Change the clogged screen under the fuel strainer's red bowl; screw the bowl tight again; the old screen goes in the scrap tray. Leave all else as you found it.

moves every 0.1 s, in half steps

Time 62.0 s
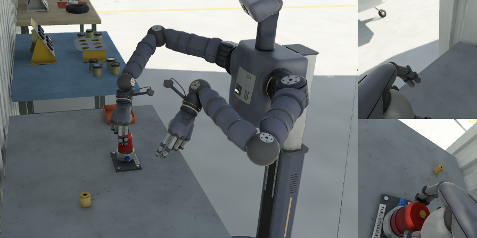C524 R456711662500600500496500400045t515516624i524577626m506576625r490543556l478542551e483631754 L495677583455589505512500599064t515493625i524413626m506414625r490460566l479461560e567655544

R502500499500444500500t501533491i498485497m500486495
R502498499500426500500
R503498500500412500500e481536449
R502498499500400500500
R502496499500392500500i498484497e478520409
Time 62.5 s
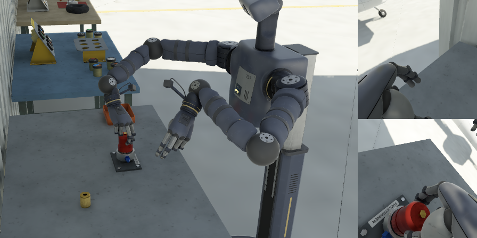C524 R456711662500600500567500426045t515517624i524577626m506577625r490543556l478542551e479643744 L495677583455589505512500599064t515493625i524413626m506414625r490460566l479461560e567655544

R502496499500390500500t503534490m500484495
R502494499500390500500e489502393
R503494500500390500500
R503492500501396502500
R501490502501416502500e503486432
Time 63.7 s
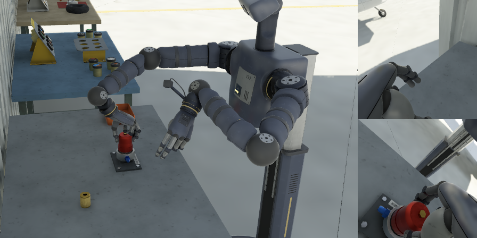C524 R456711662500600499594500534046t515517624i524577626m507577625r490543556l478542551e477644711 L495677583455589505512500599064t515493625i524413626m506414625r490460566l479461560e567655544

R501498502501504502500t500499500i500501500m500501500
R501500502500508500500t500498500i500502500m500502500
R500502500500526500500t500497500i500504500m500503500
R500502500500548500500t501495500i500505500m500505500r500499501l500500501
R501502502499576498500t501492500i499508500m500508500r500498504l500499504e495506559
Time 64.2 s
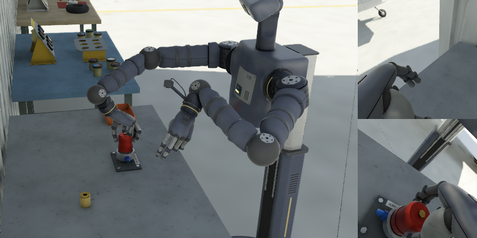C524 R456711662500600500599500514055t515512625i524582626m507581626r490543556l478542551e477645715 L495677582455589505512500599064t515493625i524413626m506414625r490460566l479461560e567655544

R500500503499598498500t500495500i499504500m500505500r500499503l500499503
R500500503500606500500t500498500r500498506l501498505e504496600
R501500502500608500500r500499504l500500503
R503498500497610500500r500500504l500500503e517484608
R501498502497608500500t500501500r500500502l500500502
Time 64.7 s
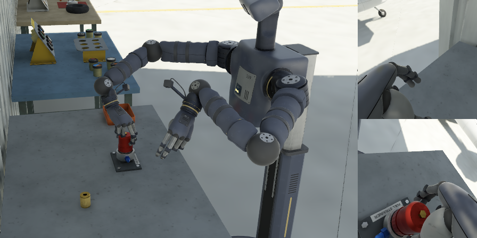C524 R456711662500600500567500426064t515507625i523586626m507586626r490541563l478540557e479643741 L495677583455589505512500599064t515493625i524413626m506414625r490460566l479461560e567655544

R501498502497600500500r500500502
R502500499500592500500r500500502e521460557
R502500499500578500500r500500502l501500501
R502498499497560500500
R502500499497548500500r500499501e506452501
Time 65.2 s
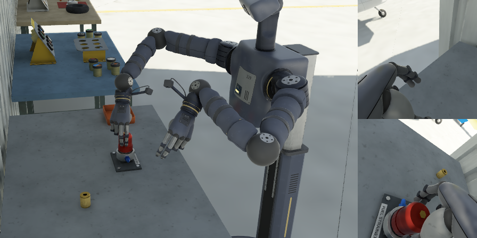C524 R456711662500600500495500400063t515508625i523586626m507586626r490541566l479540559e483634755 L495677583455589505512500599064t515493625i524413626m506414625r490460566l479461560e567655544

R500500500500542500500l500499501
R500500500502542499500
R503500500502544499500e501460482
R503500500500544500500e501496502
R500500500500546500500e499530511
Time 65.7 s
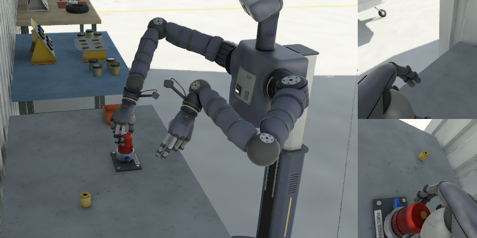C524 R457711662500600500456500410063t515508625i523586626m507586626r490540566l479539560e484623752 L495677582455589505512500599064t515493625i524413626m506414625r490460566l479461560e567655544

R497500500500548500500
R497498500500548500500
R500500500500562500500
R500500500500584500500e484520467
R500498497500598500500
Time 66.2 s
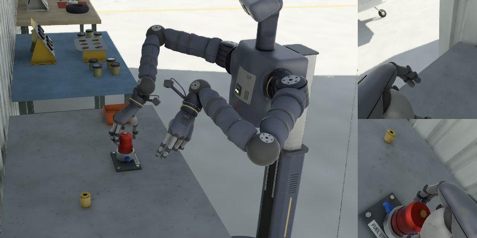C524 R457711662500600500414500448063t515508625i523586626m507586626r490540566l479539560e482631750 L495677583455589505512500599064t515493625i524413626m506414625r490460566l479461560e567655544

R500498497500606500500e475512418
R499502498500610500500
R499502498500610500500e483514405
R502500499502610499500
R503500500502610499500e494524416
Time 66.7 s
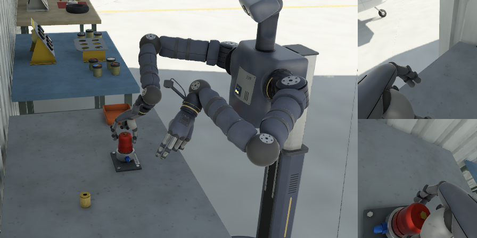C524 R456710662499600499411500545063t515508625i523586626m507586626r490540566l479539560e477636727 L495677583455589505512500599064t515493625i524413626m506414625r490460566l479461560e566656544

R503502500500608497500t500502500m500498500e499524423
R501502502500608497500t500511500i500496500m500494499r500500498l500501498e503502422
R502500499502596499500t500506500i500494500m500492500r499500500l501500500e508476431
R502498499502574499500t500511500i500490500m500488500e509470446
R500498500500548500500t500498500i500489500m500495500r500500501l500500501e507478470
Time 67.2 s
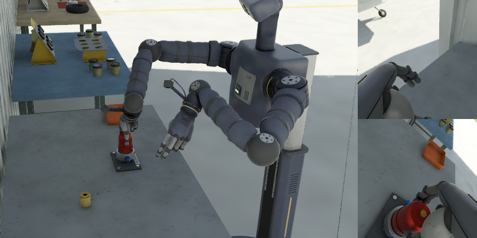C524 R457711662500600500481500598050t515515625i523580626m507579626r490540566l479539559e478635709 L495678583455589505512500599064t515493625i524413626m506414625r490460566l479461560e567656544

Rt500509498i500497499m499495498r500500499
R500498500499504498500t502528493i499490498m499487495r500500497l500500498
Rt505545485i498483496m499480493l501500497
Rt505546483i498480495m499478492r500500497
R501498502501488502500t505547481i498476494m499474491r500500497l501501497
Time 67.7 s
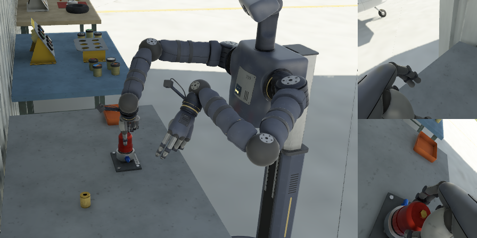C524 R456711662500600499490501600045t515518624i524578625m506578625r490540563l479539557e478633707 L495677582455589505512500599064t515493625i524413626m506414625r490460566l479461560e567655544

R501498502500466500500r500500497
R501498502500438500500t504545482i498477494r500500497l500500498
R500498500498410501500t503542485i498479495m500476492r500501497l500500498e498470537
R498498501498396501500t502535489i498483497m500480494l500500498
R498498501501392502500t501527493i498487498m501484496r500501497l500501498e502462562
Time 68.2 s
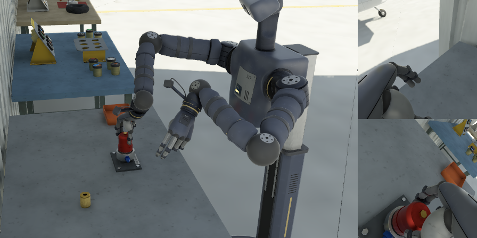C524 R457711662500600499432501574045t515518624i524577625m506578625r490540559l479540554e477628716 L495677583455589505512500599064t515493625i524413626m506414625r490460566l479461560e567655544

R498498501501392502500l500501498
R500498500500390500500t501529493r500501498l500501498
R500498500498390501500e509500604
R500498500498390501500t502532491i499485497m499482495r500502499l500501499e514516610
R500498500500394503500t503535490i499484497m499481494e518524599
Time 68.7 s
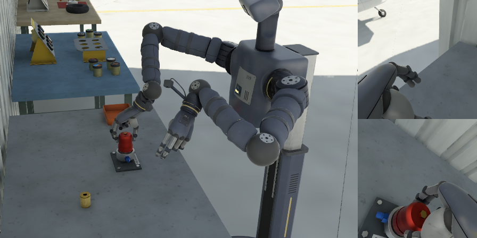C524 R457711662501600500402501479046t515517624i524577625m506577625r490542556l478541551e480625740 L495677583455589505512500599064t515493625i524413626m506414625r490460566l479461560e567655544

R500498500500398503500t503537489i498483497m499480494
R500498500500410500500t503539487i498482496m500479493
R499498498500434500500
R499498498497454500500t503538488
R499498498497460500500e505468494
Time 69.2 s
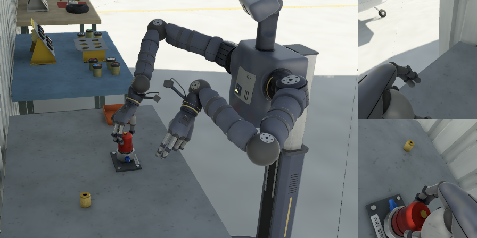C524 R457711662500600500441500419045t515517624i524577625m506577625r490543556l478542551e484624751 L495677583455589505512500599064t515493625i524413626m506414625r490460566l479461560e567655544

R499498498500462500500
R499498498501462502500t503536489i498483497m500480494e501478489
R499498498498462501500e499516508
R499498498498460501500t502535490i498485497m500481494e498548527
R499498498498458501500t502534490m500482494e496570528
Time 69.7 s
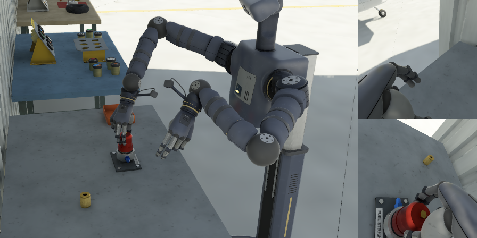C524 R457711662500600500474500404045t516517624i524577625m506577625r490543556l478542551e484623751 L495677583455589505512500599064t515493625i524413626m506414625r490460566l479461560e567655544

R499498498500456500500t501533491i498486497m500482495
R499498498500456500500t501532491m500483495
R500500500500448500500
R500498500498432501500
R500498500498416501500m499483495
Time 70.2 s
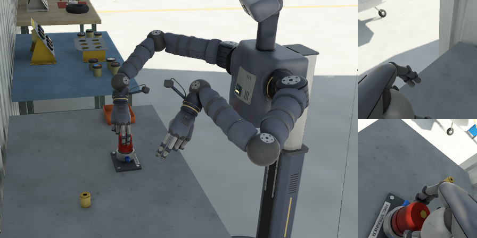C524 R456711662499600500522500402045t516517624i524577625m507577625r490543556l478542551e482638752 L495677583455589505512500599064t515493625i524413626m506414625r490460566l479461560e567655544

R499498498500404500500e478532431
R500498497500394500500
R500496497500390500500t500534490i498484497m500481494
R502496499502388499500e486510393
R502494499502388499500
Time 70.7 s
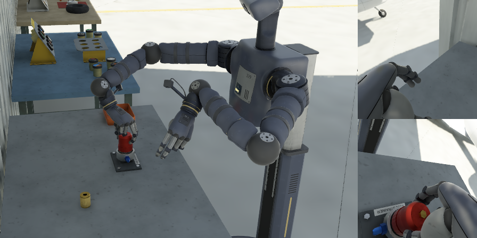C524 R456710662499600499593500463045t516517624i523577625m506577626r490543556l478542551e477644729 L495677583455589505512500599064t515493625i524413626m506414625r490460566l479461560e567655544

R502492499503392500500e499494400
R503494500503410500500e502492420
R502496503503432500500
R501498504503462500500
hold
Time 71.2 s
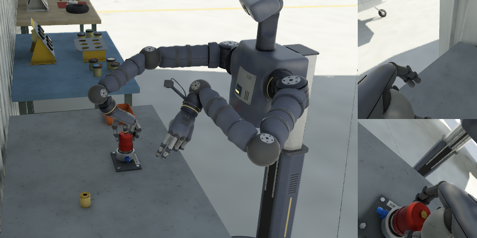C524 R457709662500600499594500533045t514517624i523577625m506577626r490543556l478542551e477644712 L495677583455589505512500599064t515493625i524413626m506414625r490460566l479461560e567655544

hold
hold
hold
hold
R500490500 L490506500
R500478500500502500500 L478512501501502502500e494494502
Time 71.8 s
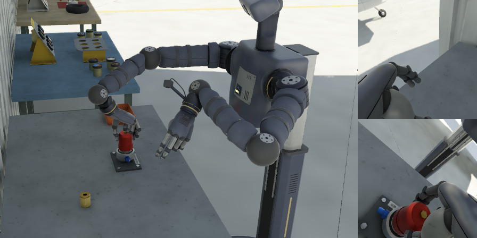C524 R457708662500600500594500534045t514517624i523577625m506577626r490543556l478542551e477643712 L494678583455589505512500599064t515493625i524413626m506414625r490460566l479461560e566656544

R500464500500512500500 L460524500e486492505
R500454500500522500500 L443534498500504503500e480500510
R498448501500530500500 L426544502501506504500e473516518
R500448503500536500500 L413550501501506504500e465522524
R498454507499538498500 L407554501501506504500e462520526
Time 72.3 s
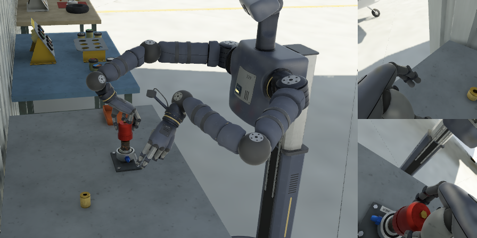C524 R456696662500600500599500512045t514517624i523577625m506577626r490543556l478542551e476638718 L477688583453588508516500599064t515493625i524413626m506414625r490460566l479461560e560657548

R495462514499538498500 L407556501501506504500
R493472523500536500500t503533491i499485497e502482549 L408554502499506506500
R492486532500536500500e504486555 L410554501499504506500e460536543
R489496541500536500500 L410554501502504506500e460534546
R485506549499536498500 L410556501502506506500e458524547
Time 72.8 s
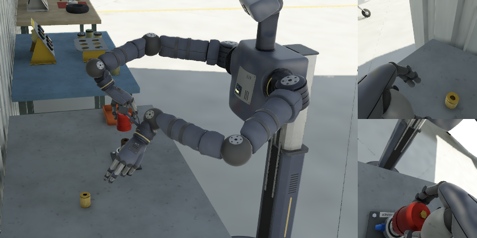C524 R454691669500600500597500477045t515517624i524577625m507577626r490543556l478542551e477634731 L452703583451586511521499598064t515493625i524413626m506414625r490460566l479461560e549664559

R483510553499538498500 L420548501501506504500
R483510553500538500500 L433540501501504504500
R483508553500536500500 L453526501
R485510552500536500500 L473516501500502503500
R485510552500538500500
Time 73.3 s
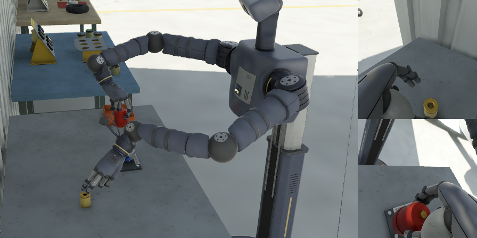C524 R449694684500600499583499445045t515517624i524577625m507577626r490543556l478542551e481637749 L436712583449585514525499597064t515493625i524413626m506414625r490460566l479461560e541668569

R486510551500538500500e524496557 L499502498
R485514547500536500500
R486514541500536500500 L500498500
R488518537500536500500
R491520534500536500500
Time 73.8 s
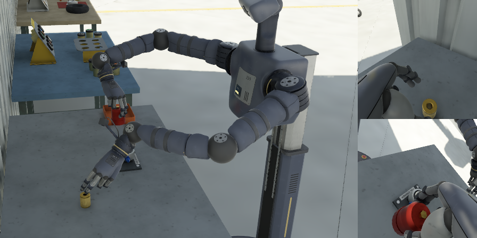C524 R446698696500600499559499419045t515517624i524577625m507577626r490543556l478542551e487638763 L435713583448585513525500597064t515493625i524413626m506414625r490460566l479461560e541668569

R492524529500538500500
R493526523500538500500
R495528519500536500500
R497530512500536500500e521500527
R499534508500538500500
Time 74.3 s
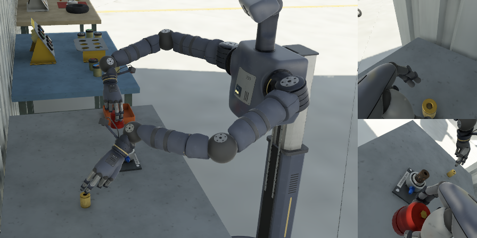C524 R444706702500600500527499404045t515517624i524577625m507577626r490543556l478542551e493640772 L435712583448585513525500597064t515493625i524413626m506414625r490460566l479461560e541668569

R498536504500538500500
R500538503500538500500
R500538500498536501500
R502538499500536500500
R502538499500536500500
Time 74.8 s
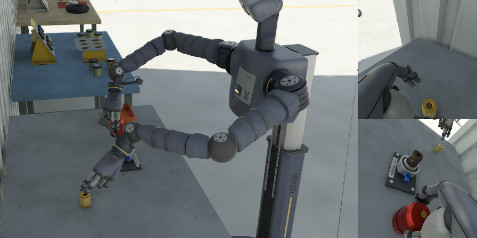C524 R444716702501600499492499400045t515517624i524577625m507577626r490543556l478542551e497642777 L435713583448585513525500597064t515493625i524413626m506414625r490460566l479461560e541668569

R502536499500534500500
R502532499500528500500
R500526500500520503500
R500522500500514503500t503525494i498489498m500486496
R503512500500508500500t501509499i499496500m500495499
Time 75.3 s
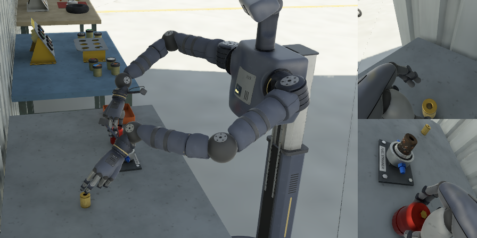C524 R444725702500600499469499405045t515517624i524577625m507577626r490543556l478542551e499643778 L435713583448585513525500597064t515493625i524413626m506414625r490460566l479461560e541668569

R502502499t500499500i500501500m500501500
Rt499498500i500502500m500502500
Rt500497500i500503500m500503500
Rt500496500i500504500m500504500
Rt500491500i500508500m500508500r500500503l501498504
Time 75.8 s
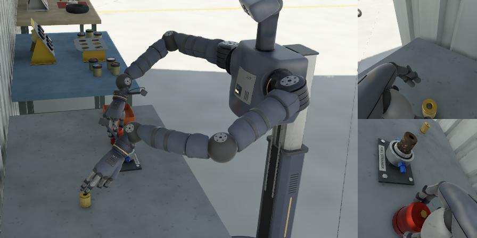C524 R444725702500600499468499405053t515513625i524581626m507581626r490543556l478542551e498643778 L435713583448585513525500597064t515493625i524413626m506414625r490460566l479461560e541668569

Rt500494500i500505500m500505500r500499504l500499503
Rt500497500r500498507l501498506
Rr500499504l500499503
Rt500501500r499500504l500500503
Rr500500502l500500502
Rr500500502l501499502
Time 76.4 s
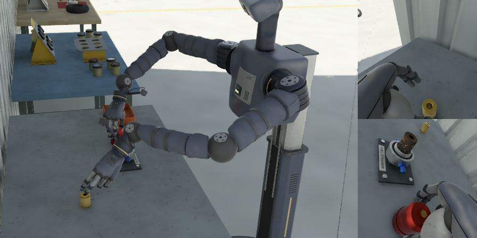C524 R444725702500600499468499405063t515508625i524586626m507586626r490541564l478540558e498643778 L435713583448585513525500597064t515493625i524413626m506414625r490460566l479461560e541668569

Rr500500502l501500501
R500500500r500499502l501500501
R500498500500502500500l500500501
R500488500500510500500e500484503
R500476500500518500500t500499500i500501500m499501500
R500462500500526500500
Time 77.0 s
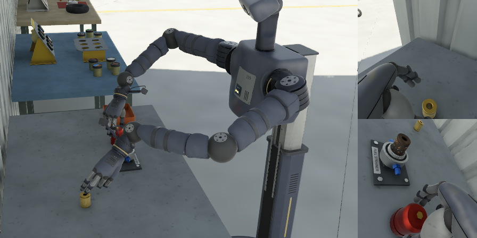C524 R444722702500600499459499409064t515507625i524586626m506587626r490540566l479539559e499640779 L435713583448585513525500597064t515493625i524413626m506414625r490460566l479461560e541668569

R501454502500534500500t500498500i500502500m500502500
R502450499500538500500e520484520
R502452496499538498500t500498500i500502500m500502500e516498518
R504458495499538498500e514496512
R504464492496538498500
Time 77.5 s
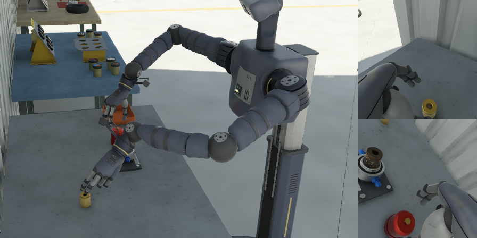C524 R444710702500600498430499429068t515505625i524588626m506589626r490540566l479539559e503637783 L436713583448585513525500597064t515493625i524413626m506414625r490460566l479461560e541668569

R506468485493538498500
R508472481492538499500
R512480476489538499500m500499500
R513484475489538499500
R515488471488536497500t500505500i499498500m500497499r500500499l500500499
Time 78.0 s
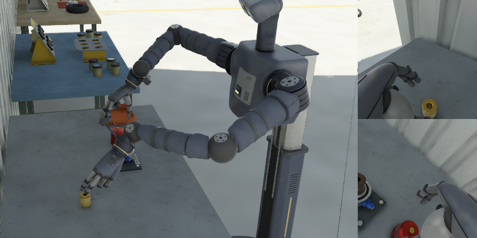C524 R447703696499599489410494458068t515505625i524589626m506588626r490540566l479539559e503637783 L435712583448585513525500597064t515493625i524413626m506414625r490460566l479461560e541668569

R516492468486536498500t500501500i499499500m500499500r499500500l501500500
R516494468484536499500t500505500i500498500m500497500r500500499
R517494467484536499500t500499500i500501500m501500500r500500501l500500501
R517494467486536498500i500499500
R517496467486536498500t500499500
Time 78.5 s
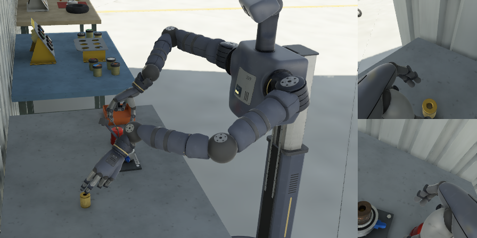C524 R451701686494597477401492491065t515507625i524587626m507587625r490540567l478539560e498638777 L435712583448585513525500597064t515493625i524413626m506414625r490460566l479461560e541668569

R516496465484536499500
R516496465484534499500t500499500i500501500m499500500r500500499e469500463
R517496467486534498500t500504500i500499500m499497500l501500499e467496457
R519496465486536498500t500501500m500499500l501500500
R519496465484536499500t500505500i500497500m500497500l500500499
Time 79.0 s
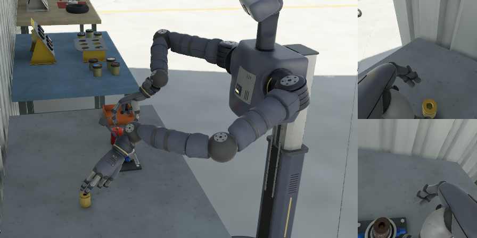C524 R455700676485593467404494525061t515509625i523586626m506585625r490540566l479539559e489639766 L435712583448585513525500597064t515493625i524413626m506414625r490460566l479461560e541668569

R519494465484536499500t500499500i500499500m500499500l500500501
R517494467486534498500t500499500i500499500m499500500l500500501
R517496467486534498500t500499500m500501500l501500500
R515496471487530500500
R513498477492522499500
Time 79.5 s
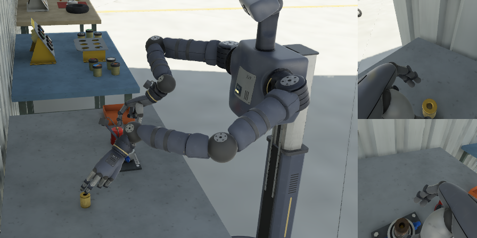C524 R459698667474588461416499554061t515509625i523585626m506585625r490540566l479539560e482643751 L435713583448585513525500597064t515493625i524413626m506414625r490460566l479461560e541668569

R506498488494512499500e492498476
hold
R500500500500500500500
hold
L500502500t500499500
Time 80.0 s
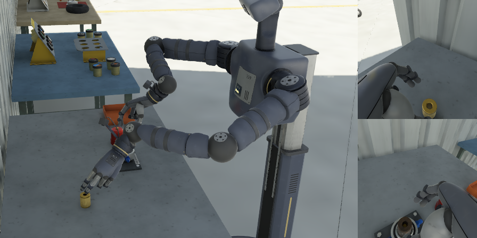C524 R460698666473588461418500557061t515509625i523585626m506585625r490540566l479539560e481643748 L435712583448585513525500597064t515493625i524413626m506414625r490460566l479461560e541668569

R498508497t500505500i500498500m500497500l500500499 L496508501t500495500i500502500m500503500r500500499l500500499
R495518494t500502500i500497500l499500500 L490516503t500497500i500503500r499500500l500501500
R491536489t500503500i500498500m500498500 L482532506t500497500i500502500m500502500l500500499
R488550484502502499500t500508499i500495499m500495499r500501498l500501498 L478544507t500492500i500505500m500505500r500499498l500499498
R489554486t500501500i500499500m500499500r500500501l501500500 L481548505t500499500i500500499m500501500r500500501l500499500
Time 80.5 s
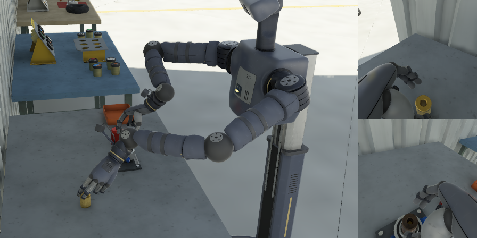C524 R457707664474588461418500557049t515516624i523580625m506580625r490540565l478539558e480647745 L431720585449585514525500597053t515486625i524418626m506418625r490460564l478460558e538670574

R493548490t500505500i500497500m500496500r500500499l501500500e497520482 L488546501t500495500i500503500m500503500r501500500e491512522
R499536496t500499500m500498500r500500501l500500501 L498538501t500500499i500503500m500502500r500500502
R502524499t500505500i500497500 L501522502t500495499r500499500
Rt500499500i500499500r500500501 L501510502t500501500r500500501
hold
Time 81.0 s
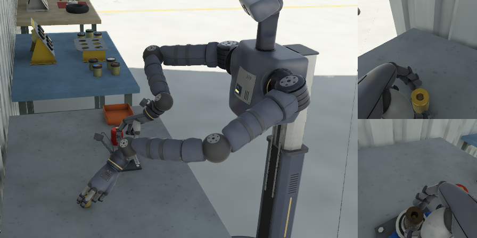C524 R457715663473588461418500557046t515517624i523578625m506578625r490540566l478539559e480651742 L430728585448585513525500597049t515485624i524421625m506420625r490460566l478460559e537673578

R500500500t500497500
R500500500t500504500i500496500m500497501 L502500499l500501500
Rt500512500i500488500m500489501
Ri500488500m500489500
Rt500501500i500498500m500498500
Rt501505499i500498499m500499499r500500499
